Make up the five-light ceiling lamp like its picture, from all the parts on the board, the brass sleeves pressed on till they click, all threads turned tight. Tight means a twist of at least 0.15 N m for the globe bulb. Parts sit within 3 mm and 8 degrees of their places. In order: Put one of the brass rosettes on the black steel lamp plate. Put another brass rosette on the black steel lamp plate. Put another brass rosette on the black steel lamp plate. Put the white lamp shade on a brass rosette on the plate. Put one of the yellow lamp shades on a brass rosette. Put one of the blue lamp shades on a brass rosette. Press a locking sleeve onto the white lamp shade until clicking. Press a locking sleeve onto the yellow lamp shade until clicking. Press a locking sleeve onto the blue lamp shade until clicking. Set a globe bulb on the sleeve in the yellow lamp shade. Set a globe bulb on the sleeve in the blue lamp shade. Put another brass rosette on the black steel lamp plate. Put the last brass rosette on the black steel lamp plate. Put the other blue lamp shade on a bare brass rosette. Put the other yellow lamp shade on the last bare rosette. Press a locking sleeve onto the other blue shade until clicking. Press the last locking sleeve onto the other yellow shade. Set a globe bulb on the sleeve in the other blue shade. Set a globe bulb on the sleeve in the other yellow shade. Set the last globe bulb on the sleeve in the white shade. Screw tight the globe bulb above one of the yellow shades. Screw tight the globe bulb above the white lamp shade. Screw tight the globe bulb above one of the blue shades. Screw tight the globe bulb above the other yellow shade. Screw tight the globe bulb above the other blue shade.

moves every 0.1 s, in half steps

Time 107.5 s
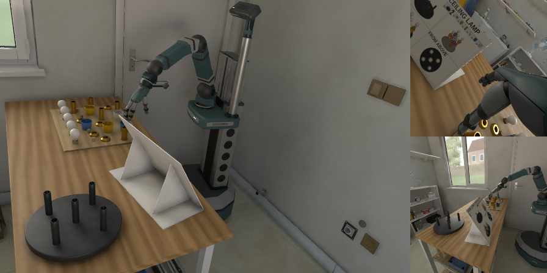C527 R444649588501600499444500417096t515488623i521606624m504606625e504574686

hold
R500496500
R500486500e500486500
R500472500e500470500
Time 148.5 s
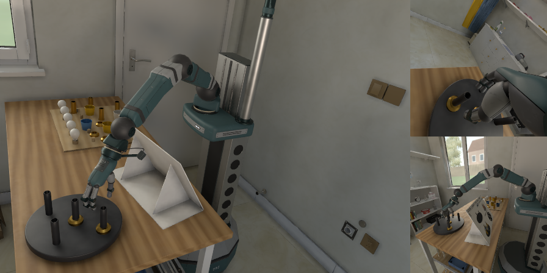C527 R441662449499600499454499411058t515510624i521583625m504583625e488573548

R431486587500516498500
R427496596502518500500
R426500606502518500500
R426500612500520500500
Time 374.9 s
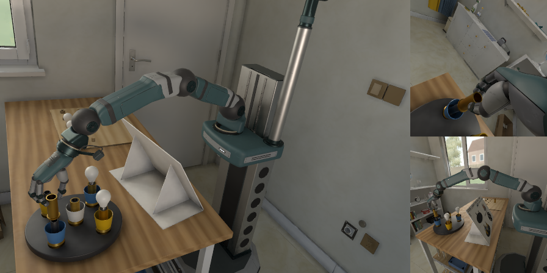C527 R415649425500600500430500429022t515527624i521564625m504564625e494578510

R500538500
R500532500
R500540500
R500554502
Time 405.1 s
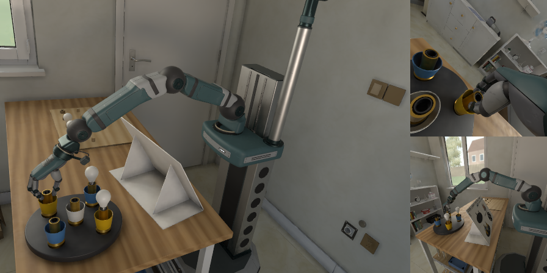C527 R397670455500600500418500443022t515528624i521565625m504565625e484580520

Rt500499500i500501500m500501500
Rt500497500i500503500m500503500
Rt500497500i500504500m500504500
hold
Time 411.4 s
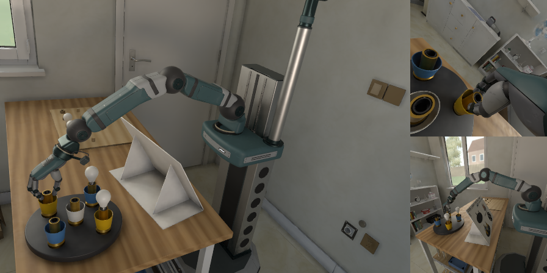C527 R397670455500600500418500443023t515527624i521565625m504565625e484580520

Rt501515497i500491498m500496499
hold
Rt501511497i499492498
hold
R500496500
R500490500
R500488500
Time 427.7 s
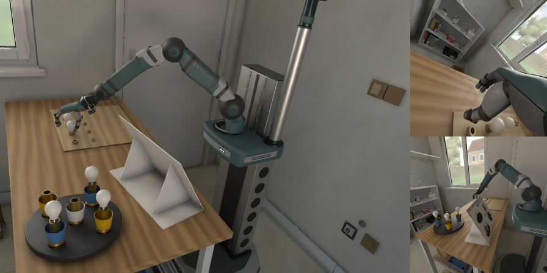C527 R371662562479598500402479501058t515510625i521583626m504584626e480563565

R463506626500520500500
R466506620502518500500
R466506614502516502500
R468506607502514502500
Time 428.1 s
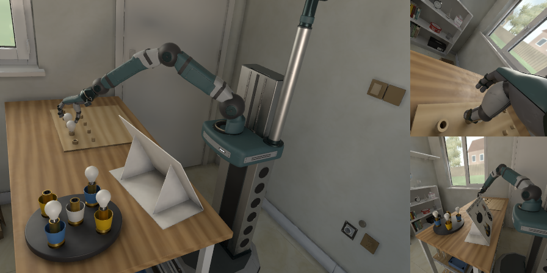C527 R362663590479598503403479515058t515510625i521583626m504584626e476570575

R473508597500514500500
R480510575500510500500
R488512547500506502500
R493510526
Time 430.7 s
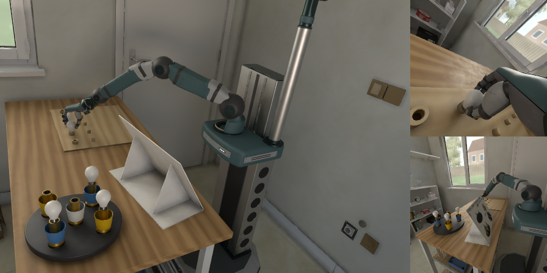C527 R358680604480598505405479522039t515518625i521572626m504571626e470587583

Rt500503499i500498499m500499499
Rt500509499i500495499m500498499
Rt501515497i500491498m500497498
R502498500t501515497i500491498
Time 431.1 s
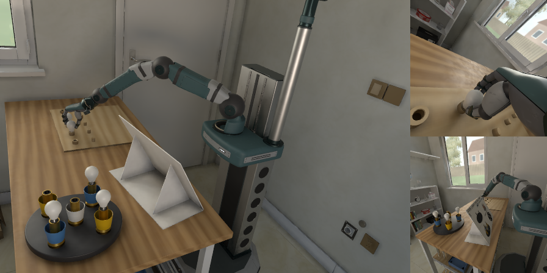C527 R358680604480598505405479522037t515519625i521571625m504570625e470587583

R500486500t501515497i500490498m500495498
R500472496m500494499
R507460476500496500500
R515456451500492500500
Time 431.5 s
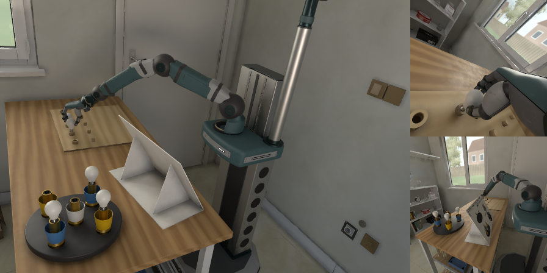C527 R359675602480598504404479521036t515519624i522571626m504570626e471582582

R520464423500488500500
R525476401500486500500
R528484387500484500500
R530486379500482498500
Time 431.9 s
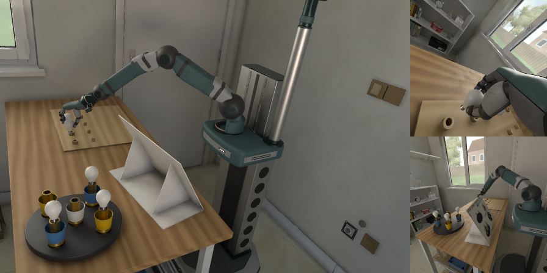C527 R364669583479598503403478511036t515519624i522571626m504570626e475572574

R531486373500480498500
R531484369500480500500
R531482369498480500500
R531482369498480498500
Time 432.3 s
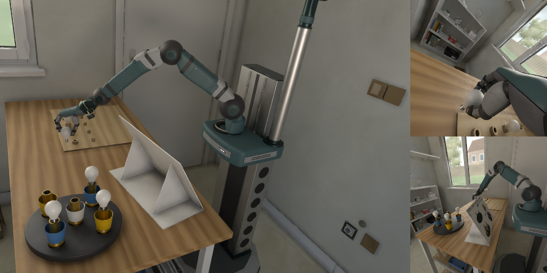C527 R371665556478598500402478497036t515519624i522571626m504570626e479565563

R531482369500480498500
R531480367500478500500
R531478367500478500500
R531478369500478498500
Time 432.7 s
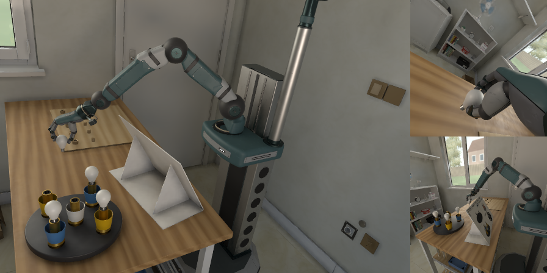C527 R378661529479598497404479481036t515519624i522571626m504570626e483560552

R531476369498478498500
R533476370498480500500
R533474370498480500500
R531472371500478500500
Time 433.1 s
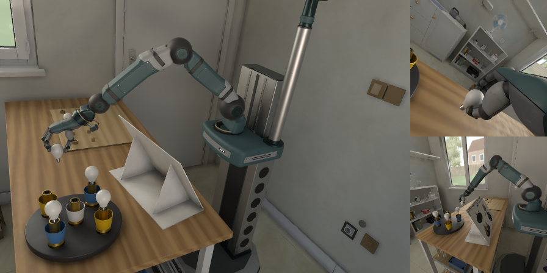C527 R385656502480598493408479467036t515519624i522571626m504570626e487558543

R531470371500478500500
R533470374500480500500
R530470381498482500500
R528470389498484500500
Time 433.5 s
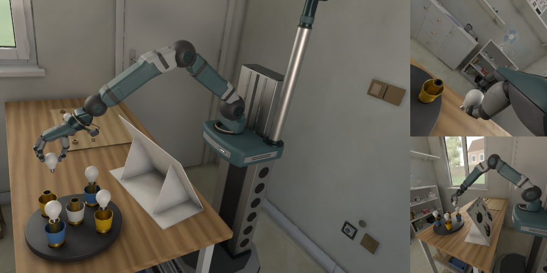C527 R391650476482598491414479453036t515519624i522571626m504570626e491559534

R525474397500484500500
R525480409500486500500
R519488435498490500500
R512498461
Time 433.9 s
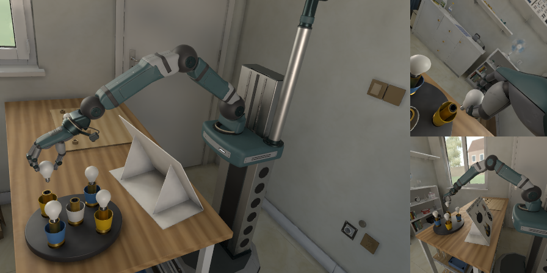C527 R396645458483598489419479445036t515519624i522571626m504570626e493561527

R505502482500498500500
R502502494500498500500
hold
hold
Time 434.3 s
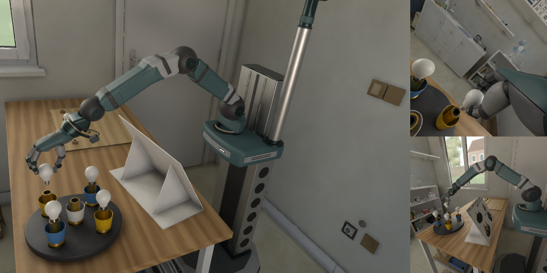C527 R397646455483598489420479444036t515519624i522571626m504570626e493562526

R496508500
R494520500498502500500
R494530500
R496534500i499489498m501494498
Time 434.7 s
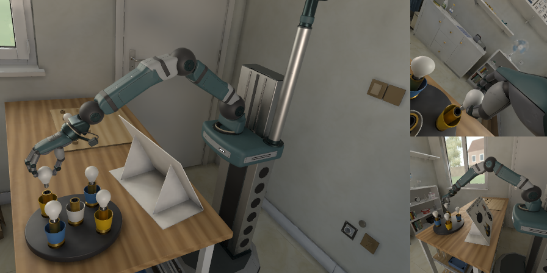C527 R396648455483598488419479445036t515519624i522571626m504570626e491564525

R496532500
R498526502
R500522502
R500518500
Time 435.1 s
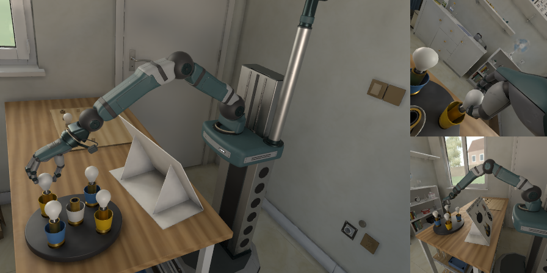C527 R396655455483598488419479445036t515519624i521570626m504570626e490567524

hold
Ri499492498m500496499
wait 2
Rt500508499i500496499m500498499
Rt501500500i501500500m501500500
Rt500498500i500502500m500502500
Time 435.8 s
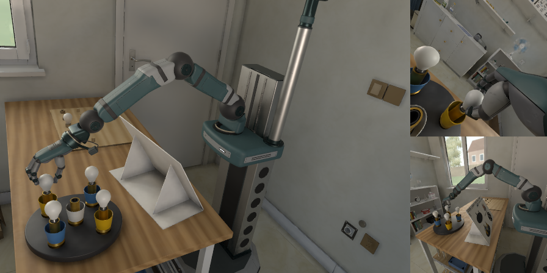C527 R396656455482598488419478445038t516516624i521570625m505569625e489568524

Rt500496500i500504500m500504500
R500504500t500491500i499513500m500514500
Rt500491500i500514500m500513500
Rt500497500i500509500
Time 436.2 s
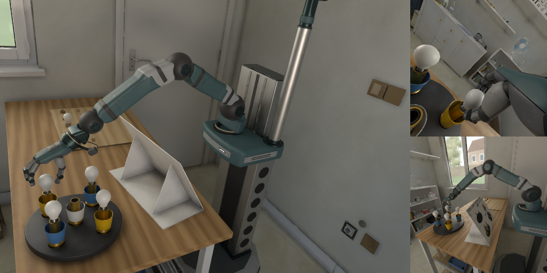C527 R396657455483598488419479445059t516508625i521583626m505582625e489568524

hold
hold
hold
R500492502t499501500
R500480500
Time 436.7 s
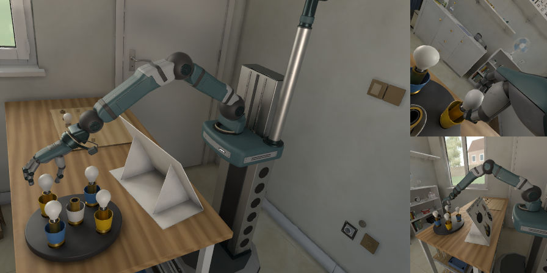C527 R396656455483598488419479445059t515510624i521584626m505583625e489568524

R500466506
R497450514500502500500
R490458540500506500500
R480484573500510500500
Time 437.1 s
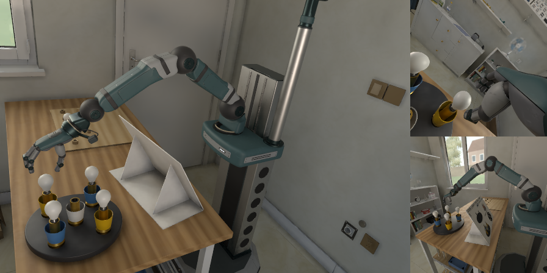C527 R394648461482598488418479448059t515510625i521584626m505583625e491563527

R473508597500514500500
R468518609500518502500
R468520617498518502500
R466520622500520502500
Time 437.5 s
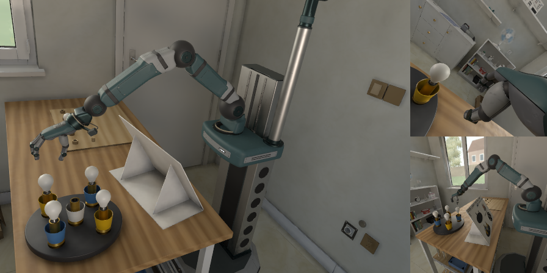C527 R388651484479597490412477459059t515510625i521584626m505583625e490559535

R465520628500520502500
R463518628500520504500
R463518628500522504500
R465518628500522504500
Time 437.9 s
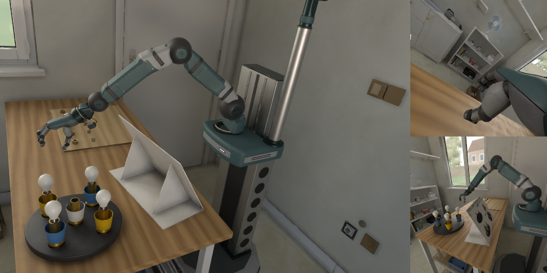C527 R380655511476597493407475473059t515510625i521584626m505583625e486559545

R465516628500522502500
R463514628500522502500
R463514628500520504500
R463514630502520504500
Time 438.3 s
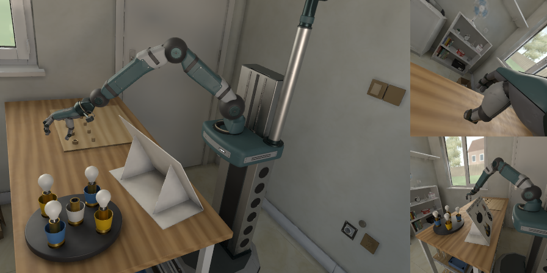C527 R372658537473596496405473488059t515510625i521584626m505583625e482561555

R465512630500520504500
R465512630500520504500
R465510628500520504500
R465510630502520504500
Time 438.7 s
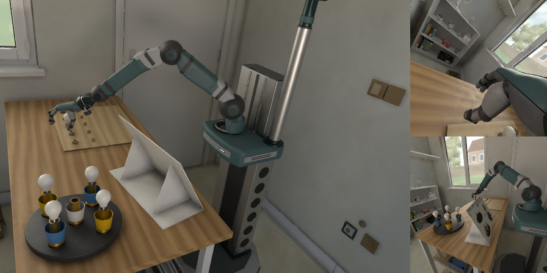C527 R364661565470596500405470503059t515510625i521584626m505583625e478566565

R465508630502520504500
R465508628502518504500
R465508628502518504500
R465508628500518504500
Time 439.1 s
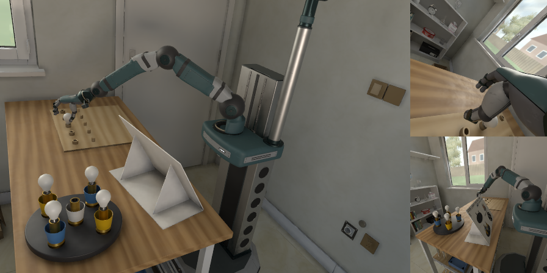C527 R356662592469595505406468515059t515510625i521584626m505583625e474574575

R468506623500516504500
R472506615502514504500
R474508607502514502500
R475508599502512502500
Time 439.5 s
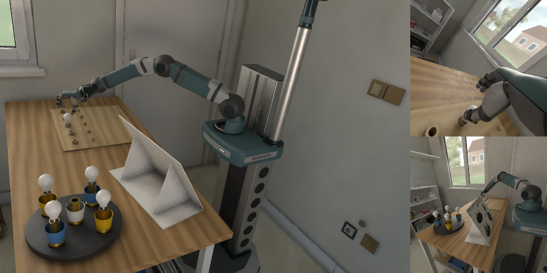C527 R349664615468594508409467525059t515510625i521584626m505583625e471585585

R480510577502510502500
R489512550
R495510526500504502500
R497506510
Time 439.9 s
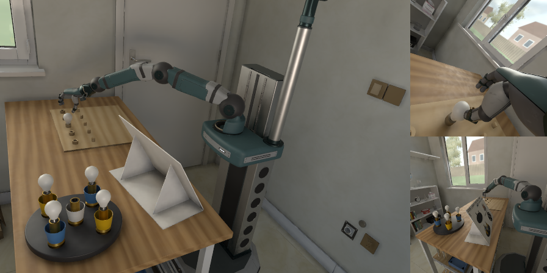C527 R347666624468594510410466529059t515510625i521584626m505583625e469595590

hold
hold
hold
R500512500502498500500
R498528500
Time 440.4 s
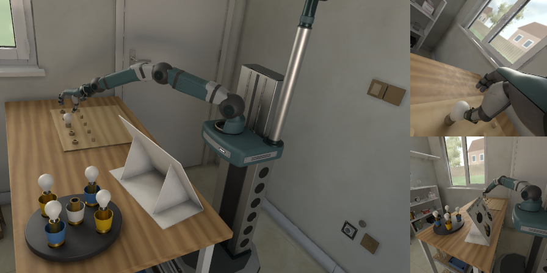C527 R347667625467594510410466528059t515510625i521584626m505583625e469595590

R498548500
R498556500
R500550500
R500534500
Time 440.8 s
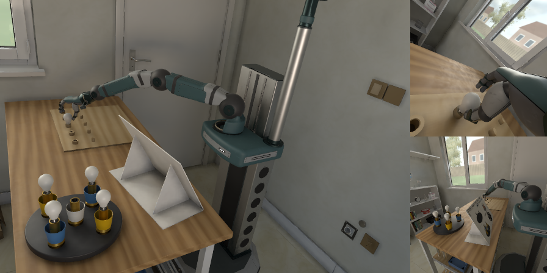C527 R346678625467594511410466528059t515510625i521584626m505583625e468603590

R502518500
hold
R500500500
hold
hold
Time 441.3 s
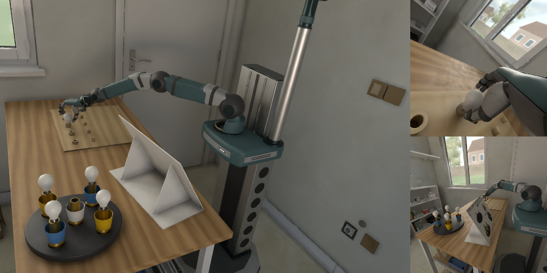C527 R346680625467594511410466528059t515510625i521584626m505583625e468605590

Rt500505500i500496500m500495500
hold
Ri500495500m500495500
Rt500504500i500495500m500495500
Rt500504500i500495500m500495500
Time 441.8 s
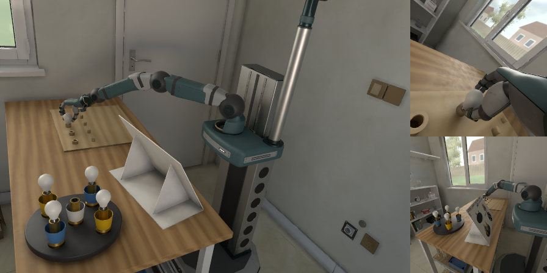C527 R346680625467594511410466528048t515515625i521578626m505578625e468605590

Rt500504500i500494500m500495500
Rt500504500i500494500m499495500
Rt500504500i500494500m499495500
Rt500499500i500497500m500495500
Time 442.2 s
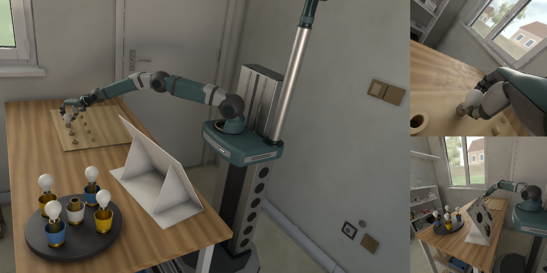C527 R346680625467594511410466528039t515518625i521572626m504572625e468605590

Rt500502500m501500500
Rt500508499i500495499m500499500
Rt501514497i500493498m500498499
R500498500t501515497i500491498m500496499
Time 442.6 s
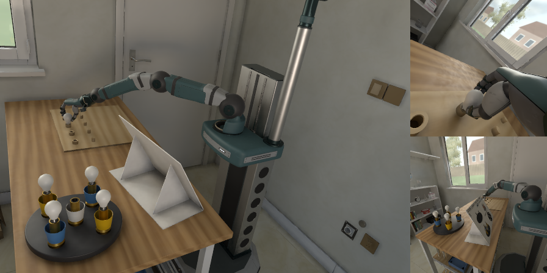C527 R346680625467594511410466528037t515519625i521571626m504571626e468605590

R500488500t501515497i500490498m500495498
R502472496
R509454482500498500500
R518444463500496500500i499490498
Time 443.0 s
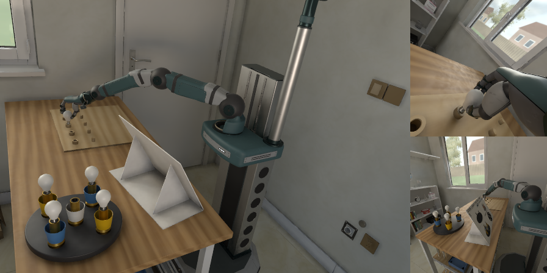C527 R347675623467594510410466528036t515520624i522571626m504571625e468599590

R529450437500492500500
R540462414500490498500
R547470398500488498500
R550472390500486498500
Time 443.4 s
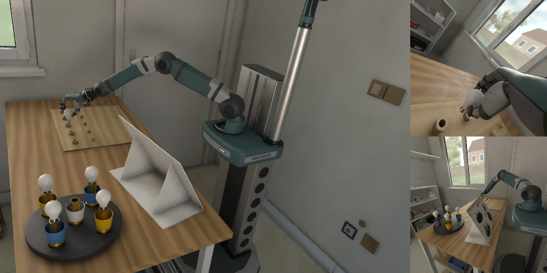C527 R355666607466594508409465521036t515520624i521571626m504571625e473579583

R550474386500486498500
R550474382498484498500
R550476378498484498500
R550476378500482498500
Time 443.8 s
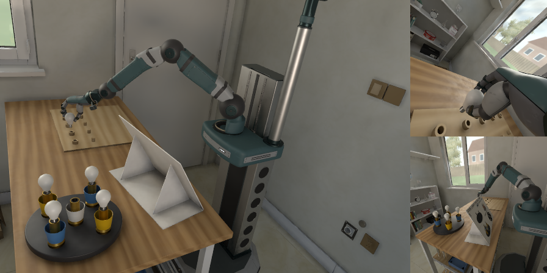C527 R366660583466594504407465511036t515520624i521571626m504571625e479565573

R548476378500482500500
R548476378500482500500
R548476378500480498500
R548476378500480498500
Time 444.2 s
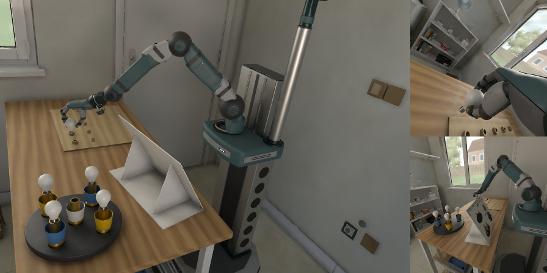C527 R377655558465594500406465497036t515520624i521571626m504571625e487555564

R548476376498480498500
R546478376498478498500
R547478374500478500500
R549478374500478500500
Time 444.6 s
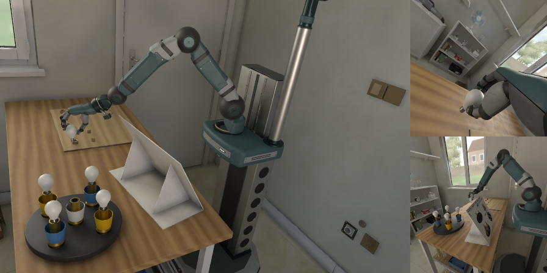C527 R388650533466594495408466483036t515520624i521571626m504571625e494549555

R549478374498478498500
R549480374498478498500
R546480376500476500500
R548484376500476500500
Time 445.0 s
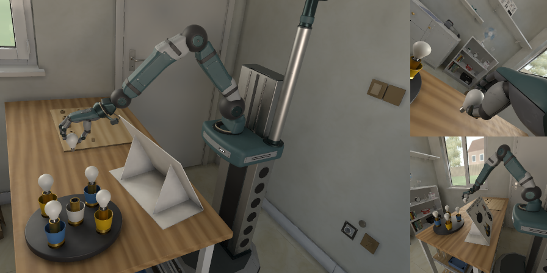C527 R398645507468594489412466468036t515520624i521571626m504571625e500546547

R549484374500476500500
R548486376498478500500
R548488376498478498500
R548492378500478498500
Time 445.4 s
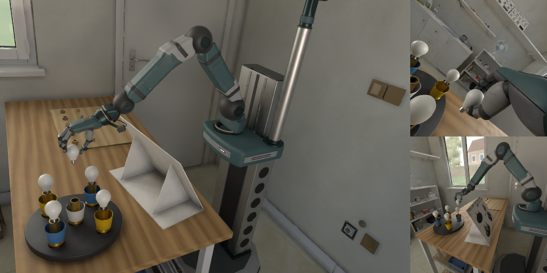C527 R409643481470594484418466453036t515520624i521571626m504571625e504545540

R546496384500478500500
R544500392498480500500
R541506402498482500500
R536512414498486500500
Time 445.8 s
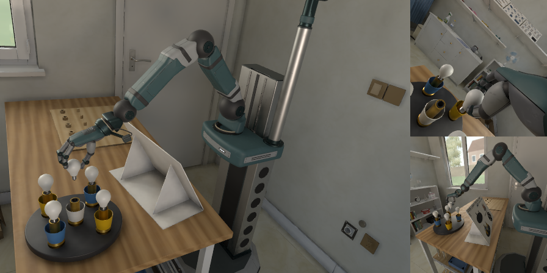C527 R418643459473594480426466442036t515520624i521571626m504571625e506548531

R525516439498490500500
R516516465500494500500
R509510484
hold
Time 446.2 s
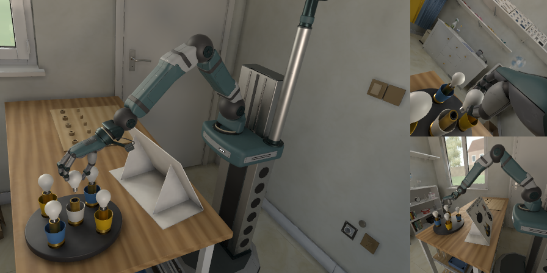C527 R422646450474594478429466438036t515520624i521571626m504571625e505551527

hold
hold
R498508498498500500500
R496520498
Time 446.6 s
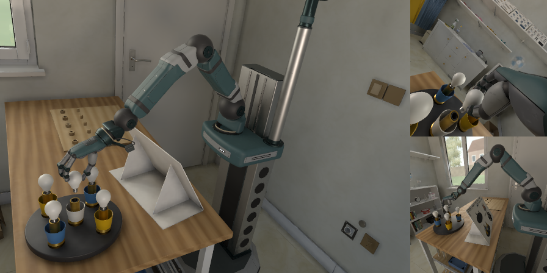C527 R422646450474594478429466438036t515520624i521571626m504571625e505551527

R496530498
R496536500500500500500
R498532500
R500526500
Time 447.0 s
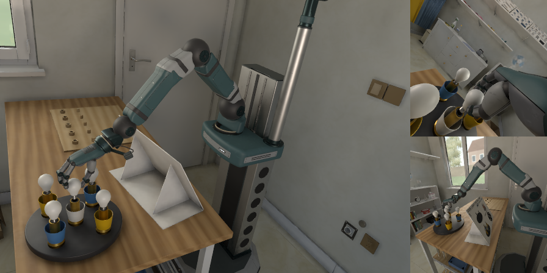C527 R421653449474594478429466439036t515520624i521571626m504571625e502554525

R500520500
R500518502
hold
hold
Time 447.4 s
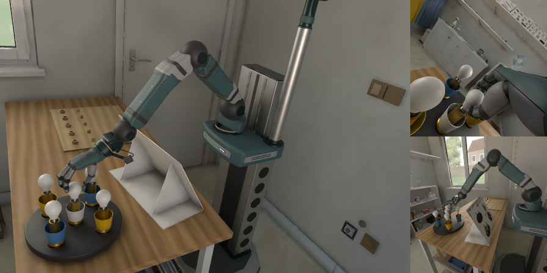C527 R421656450474594477429465439037t515519624i521571626m504570625e501556524

hold
Rt501507499i499495499m500498500
Rt500501500i500500501m500499500
Rt500498500i500502500m500502500
Rt500496500i500504500m500504500
Rt500490500i500512499m500512500
Ri500513499m500512500
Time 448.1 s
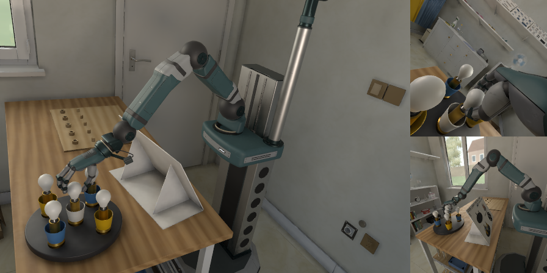C527 R421657450474594478429466439051t515512624i521579626m504578625e501556524

Rt500495500i500508500m500508500
Ri500502500
hold
R500500500
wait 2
R500492500
R500482500
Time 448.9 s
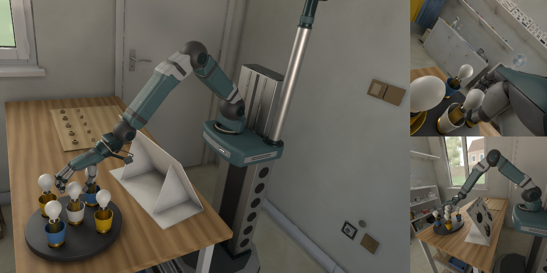C527 R421656450474594478429466439059t515510624i521584625m504583625e501556524

R500464500
R500444500
R500422500
R500406500
